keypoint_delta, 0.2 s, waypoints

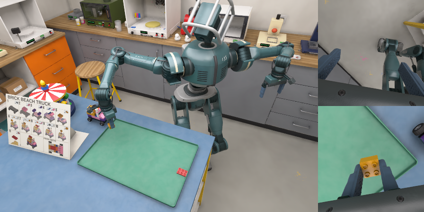R -307 805 787, 0 100 -1, -52 1 86, 30. L 621 759 950, 1 100 0, -97 1 -26, 110. Base. Camera 906, -3 66 75, 100 5 0

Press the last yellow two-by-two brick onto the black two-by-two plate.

R454465577503500517497499484 L501500500498498499498500500 B500500500
